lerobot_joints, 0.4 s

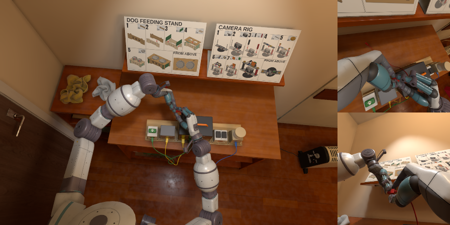R joints 59 34 -15 113 77 -20 4, 806 -125 1000, 51 81 -30, 57 -6 82, 9, tips 22 37 153, 24 78 155, 8 54 93. L joints 112 18 -52 79 82 -93 77, 817 -98 1007, -50 -59 -64, -79 -1 62, 0, tips 23 -44 153, 24 -71 155, 9 -56 79. Torso joints 293. Base. Camera 321 -196 2181, 37 9 -93, 27 -96 1
{"right_j1.pos": 59.4, "right_j2.pos": 34.5, "right_j3.pos": -14.6, "right_j4.pos": 112.6, "right_j5.pos": 76.5, "right_j6.pos": -19.6, "right_j7.pos": 3.6, "right_grip.pos": 7, "right_thumb_x.pos": 21.6, "right_thumb_y.pos": 36.8, "right_thumb_z.pos": 153.0, "right_index_x.pos": 23.7, "right_index_y.pos": 77.7, "right_index_z.pos": 155.2, "right_middle_x.pos": 8.3, "right_middle_y.pos": 54.1, "right_middle_z.pos": 92.8, "left_j1.pos": 111.8, "left_j2.pos": 18.0, "left_j3.pos": -52.5, "left_j4.pos": 78.6, "left_j5.pos": 82.0, "left_j6.pos": -93.5, "left_j7.pos": 77.4, "left_grip.pos": 0, "left_thumb_x.pos": 22.8, "left_thumb_y.pos": -43.6, "left_thumb_z.pos": 153.3, "left_index_x.pos": 24.3, "left_index_y.pos": -70.7, "left_index_z.pos": 154.9, "left_middle_x.pos": 8.7, "left_middle_y.pos": -56.0, "left_middle_z.pos": 78.8, "t1.pos": 292.5, "forward.pos": 0.0, "left.pos": 0.0, "turn_left.pos": 0.0}

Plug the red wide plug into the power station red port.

{"right_j1.pos": 59.4, "right_j2.pos": 34.5, "right_j3.pos": -14.6, "right_j4.pos": 112.6, "right_j5.pos": 76.5, "right_j6.pos": -19.7, "right_j7.pos": 3.6, "right_grip.pos": 3, "right_thumb_x.pos": 21.7, "right_thumb_y.pos": 40.0, "right_thumb_z.pos": 153.1, "right_index_x.pos": 24.1, "right_index_y.pos": 74.2, "right_index_z.pos": 154.4, "right_middle_x.pos": 8.1, "right_middle_y.pos": 54.1, "right_middle_z.pos": 92.1, "left_j1.pos": 111.8, "left_j2.pos": 18.0, "left_j3.pos": -52.5, "left_j4.pos": 78.6, "left_j5.pos": 82.0, "left_j6.pos": -93.5, "left_j7.pos": 77.4, "left_grip.pos": 0, "left_thumb_x.pos": 23.5, "left_thumb_y.pos": -49.7, "left_thumb_z.pos": 151.8, "left_index_x.pos": 25.1, "left_index_y.pos": -63.4, "left_index_z.pos": 152.7, "left_middle_x.pos": 8.7, "left_middle_y.pos": -55.7, "left_middle_z.pos": 79.1, "t1.pos": 292.5, "forward.pos": -0.1, "left.pos": -0.2, "turn_left.pos": 0.0}
